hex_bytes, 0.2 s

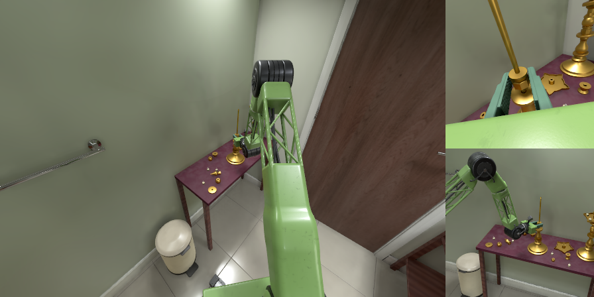R 100 591 995, -29 14 95, 95 0 30, 31. Base. Head -9 35. Camera 1504, 0 58 81, 100 0 0

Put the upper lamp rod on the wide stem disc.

7C6800809800800800FD6800800800800800
